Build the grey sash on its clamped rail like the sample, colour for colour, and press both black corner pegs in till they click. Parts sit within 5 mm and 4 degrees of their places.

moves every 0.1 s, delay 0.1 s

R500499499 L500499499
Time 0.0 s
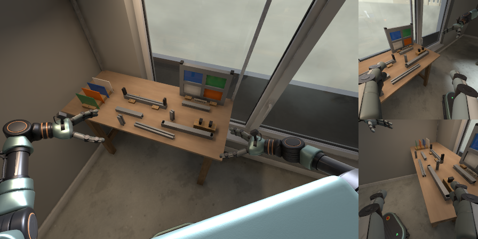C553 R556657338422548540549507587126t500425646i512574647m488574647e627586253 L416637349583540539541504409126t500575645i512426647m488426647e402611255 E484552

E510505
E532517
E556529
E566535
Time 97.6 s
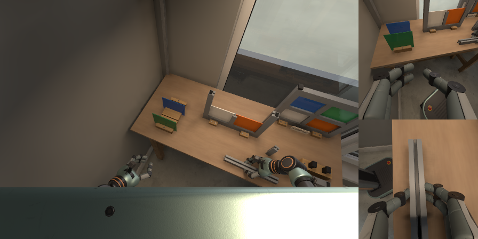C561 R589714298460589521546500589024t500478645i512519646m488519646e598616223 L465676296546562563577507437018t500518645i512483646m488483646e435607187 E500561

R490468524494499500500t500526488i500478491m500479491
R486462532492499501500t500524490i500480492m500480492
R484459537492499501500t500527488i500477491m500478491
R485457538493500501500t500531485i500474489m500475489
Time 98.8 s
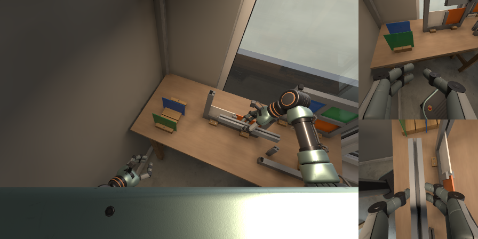C561 R576663339459591508546513588023t500478644i512519646m488519646e596616255 L465676296546562563577506437018t500518645i512483646m488483646e435607186 E500561

R493456537508498497500
R494462538510497496500
R495475538510497497500
R496489535508498499500
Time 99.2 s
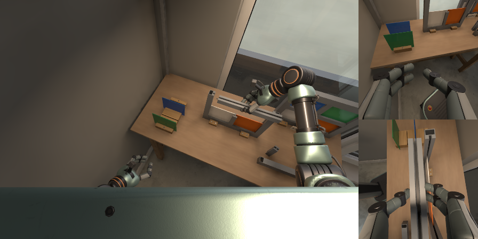C561 R575649353462591517543501590023t500478644i512519646m488519646e594615264 L465676296546562563577506437018t500518645i512483646m488483646e435607186 E500561

R496499527504499501500
R498502518501501503500
R499502507
hold
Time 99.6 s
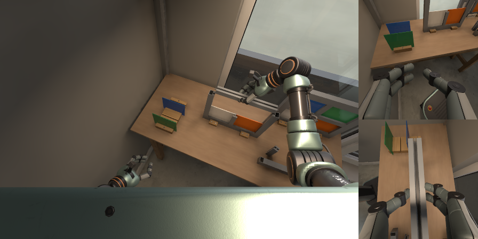C561 R574649363460589521543498590023t500478644i512519646m488519646e589613273 L465676296546562563577506437018t500518645i512483646m488483646e435607186 E500561

hold
hold
hold
hold
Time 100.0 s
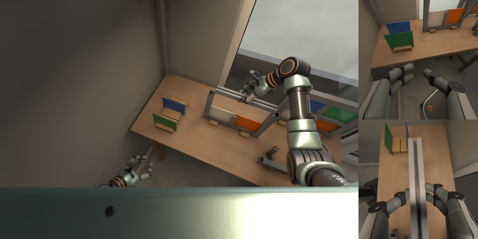C561 R574649364460589521543498590023t500478644i512519646m488519646e589612274 L465676296546562563577506437018t500518645i512483646m488483646e435607186 E500561

R500504500500500499500
R500510499500500498500
R500512499
R500511498
R500508499
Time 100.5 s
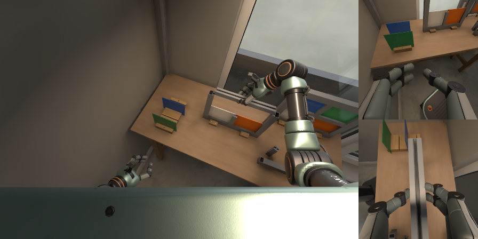C561 R574653364461590521543498590023t500478644i512519646m488519646e588613273 L465676296546562563577506437018t500518645i512483646m488483646e435607186 E500561

R500507499
R500506499
R499506499
R499506499
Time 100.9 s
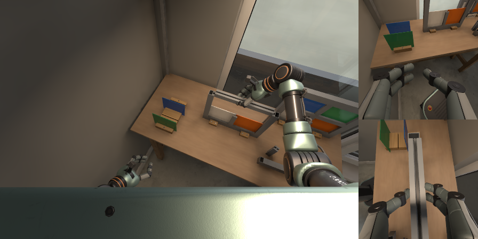C561 R574657364461590521543497590023t500478644i512519646m488519646e587614273 L465676296546562563577506437018t500518645i512483646m488483646e435607186 E500561

R499505499
R500503499
hold
hold
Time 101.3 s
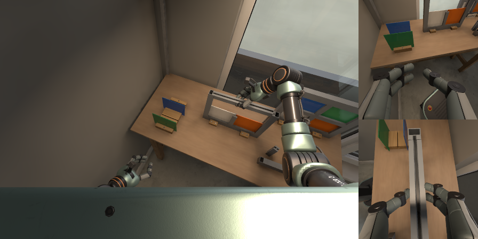C561 R574659364461590521543498590023t500478644i512519646m488519646e587614273 L465676296546562563577506437018t500518645i512483646m488483646e435607186 E500561

hold
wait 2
R500497498
hold
hold
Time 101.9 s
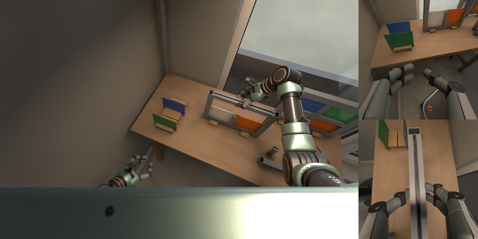C561 R574659364461590521543498590023t500478644i512519646m488519646e587614272 L465676296546562563577506437018t500518645i512483646m488483646e435607186 E500561

hold
R499510498
R499522498
R499531498499500500500
R500533499
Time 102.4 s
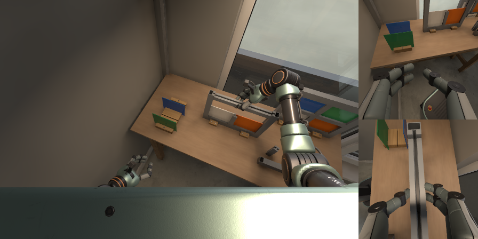C561 R574664363461590521543498590023t500478644i512519646m488519646e586614272 L465676296546562563577506437018t500518645i512483646m488483646e435607186 E500561

R500532499
R500528499
R500520499
R500514499m500472487
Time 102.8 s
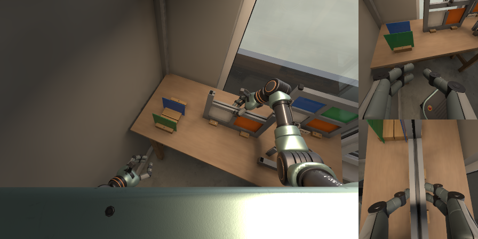C561 R574678363461590520543499590023t500478644i512519646m488519646e583615274 L465676296546562563577506437018t500518645i512483646m488483646e435607186 E500561

R500509499
R500508499
hold
hold
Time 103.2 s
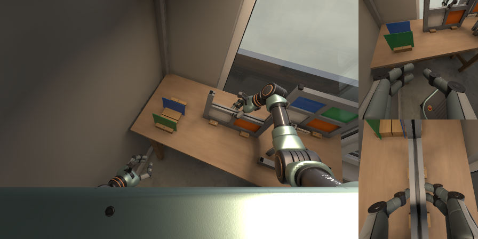C561 R574683363461590520543498590023t500478644i512519646m488519646e582615275 L465676296546562563577506437018t500518645i512483646m488483646e435607186 E500561

hold
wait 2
R500501499t500517494i500485495m500485495
Rt500501500i500499500m500499500
Rt500499500i500501500m500501500
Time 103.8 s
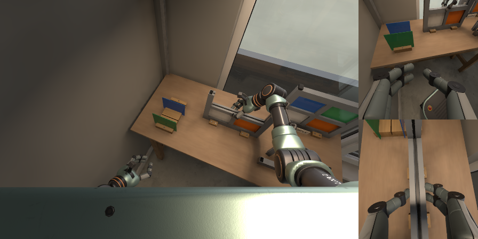C561 R574683364461590520543498590025t500477645i512519646m488519646e582614275 L465676296546562563577506437018t500518645i512483646m488483646e435607187 E500561

Rt500498500i500503500m500503500
Rt500497500i500504500m500504500
Rt500492500i500510500m500510500
Rt500492500
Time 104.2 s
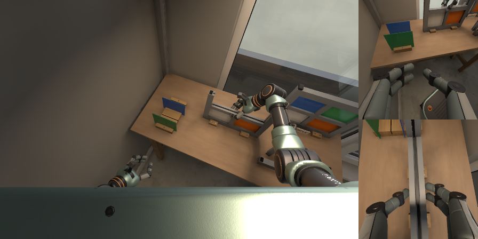C561 R574683363461590520543498590031t500474645i512522647m488522646e582615275 L465676296546562563577506437018t500518645i512483646m488483646e435607186 E500561

Rt500495500
Rt500499500
hold
hold
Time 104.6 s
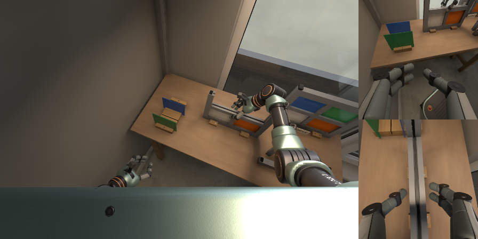C561 R574683363461590520543498590045t500468645i512531647m488530646e582615275 L465676296546562563577506437018t500518645i512483646m488483646e435607186 E500561

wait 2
R502488497
R503477495t500503500i500496500m500496500
R498473488501502501500t500511500i500489500m500490500
R488476480501504502500t500508499i500493499m500493499
R475483469501505503500t500501500i500498500m500498500
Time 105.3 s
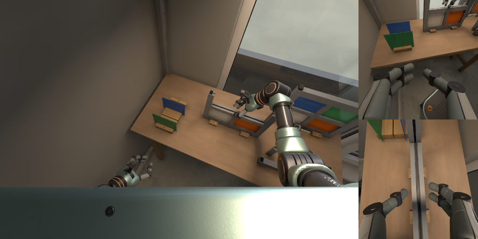C561 R575676362461590521544498590038t500472645i512527647m488527646e584616271 L465676296546562563577506437018t500518645i512483646m488483646e435607186 E500561

R466489464501505503500t500502500i500498500m500499500
R460495461501505503500t500515496i500488497m500489497
R461499463501505503500t500502500i500497500m500498500
R467507468500505503500t500505499i500495499m500495499
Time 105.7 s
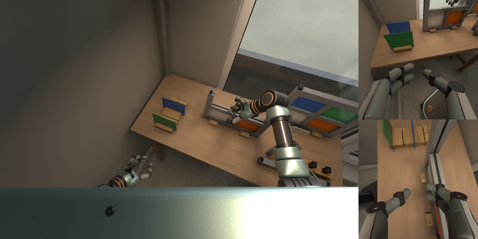C561 R560672347460588526551498586019t500483643i512518645m488519645e580624250 L465676296546562563577507437018t500518645i512483646m488483646e435607187 E500561

R475514476500504502500t500495503i500503502m500502502
R485516486500503501500
R493515494t500497501
R498510498500500501500t500499500i500501500
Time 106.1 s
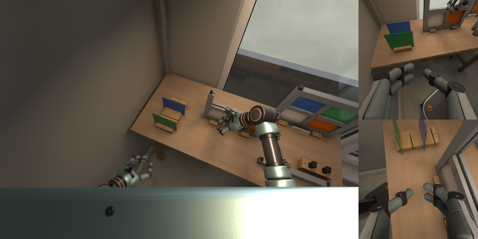C561 R551676339459587529556499583022t500480645i512519647m488519646e575626243 L465676296546562563577506437018t500518645i512483646m488483646e435607187 E500561

hold
hold
hold
B500500501
B502504511
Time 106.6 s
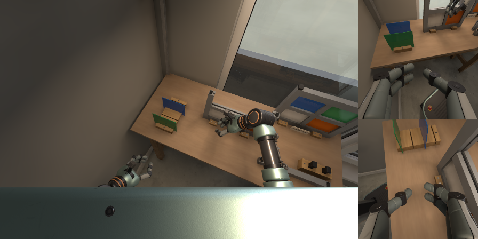C561 R551679338459586529556499583024t500479645i512520647m488520647e574626242 L465676296546562563577506437018t500518645i512483646m488483646e435607187 E500561

B506511528
R499499500 B510518547
B513522557
B513523557
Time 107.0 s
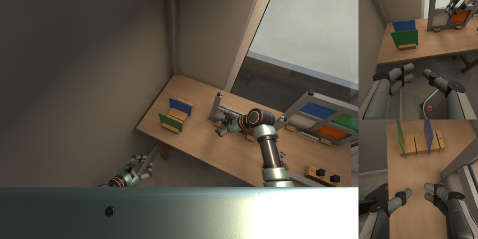C561 R550679339458586529556499583024t500479645i512520647m488520647e570626246 L464676297546562564577507437018t500518645i512483646m488483646e432607187 E500561

B511519546
B506512530
hold
hold
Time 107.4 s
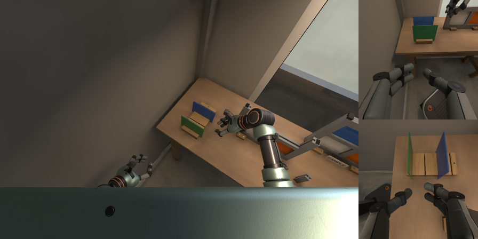C561 R552679338459587528556499583024t500479645i512520647m488520647e576626240 L466676295547562563577506437018t500518645i512483646m488483646e437607185 E500561

hold
hold
hold
hold
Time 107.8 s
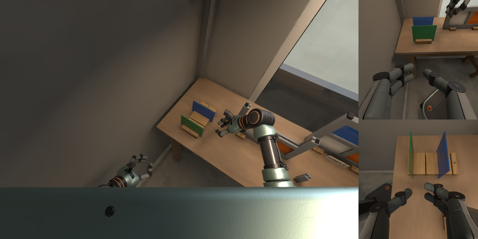C561 R550679339458586529556499583024t500479645i512520647m488520647e573626243 L464676297546562564577507437018t500518645i512483646m488483646e433607188 E500561

hold
hold
hold
R499498509
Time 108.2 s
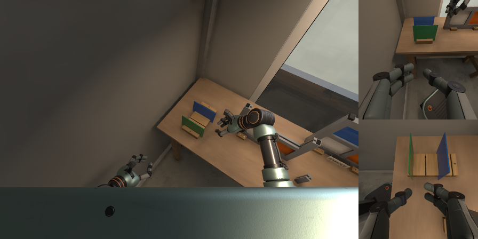C561 R551679338459587528556499583024t500479645i512520647m488520647e574626242 L465676296546562563577506437018t500518645i512483646m488483646e435607186 E500561

R495497521500501501500
R490496536
R488497544500502501500
R487497549
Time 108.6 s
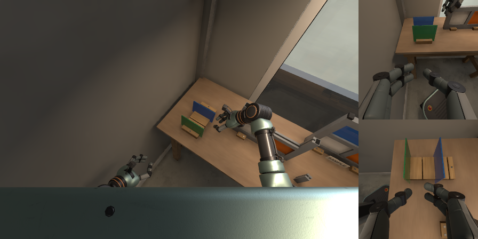C561 R548678349458586529557500582024t500479645i512520647m488520647e569625255 L465676296546562563577507437018t500518645i512483646m488483646e435607187 E500561

R489498547501502500500
R490498542
R491500534501502501500
R493503523
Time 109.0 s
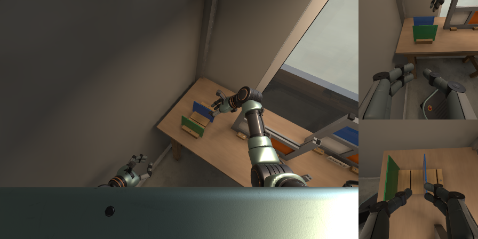C561 R545678366458586530558500581024t500479645i512520647m488520647e566621269 L465676296546562563577506437018t500518645i512483646m488483646e435607186 E500561

R494505514
R497503505
hold
hold
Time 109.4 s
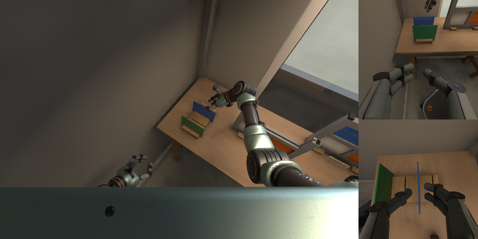C561 R542679373457585531559501581024t500479645i512520647m488520647e564618276 L465676296546562563577506437018t500518645i512483646m488483646e435607186 E500561

hold
R500500499
hold
hold
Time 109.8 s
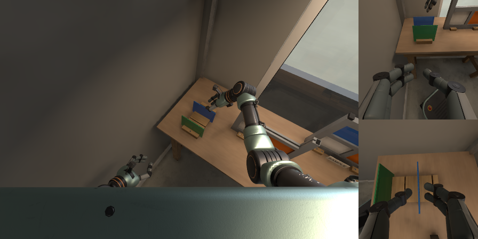C561 R543679373458585531559500580024t500479645i512520647m488520647e564618276 L465676296546562563577506437018t500518645i512483646m488483646e435607186 E500561

hold
hold
hold
R500499499
R500499500
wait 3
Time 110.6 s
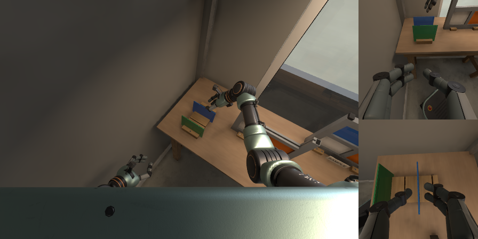C561 R542679373458585531559500580024t500479645i512520647m488520647e564618276 L465676296546562563577506437018t500518645i512483646m488483646e435607186 E500561

R498508501
R495517503
R493523504500501500500
R492523505501501500500t500504500i500496500m500495500
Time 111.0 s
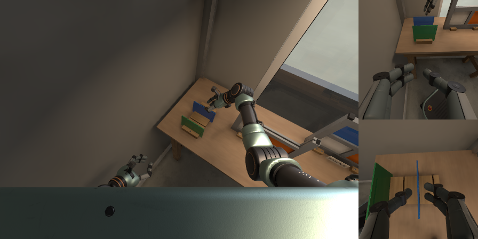C561 R541684374457585531559500580024t500479645i512520647m488520647e563617278 L465676296546562563577506437018t500518645i512483646m488483646e435607186 E500561

R493520504t500505500i500495500
R495514503t500505500m500495500
R497510501t500507497i500494498m500494498
R498507500t500501500i500499500m500499500
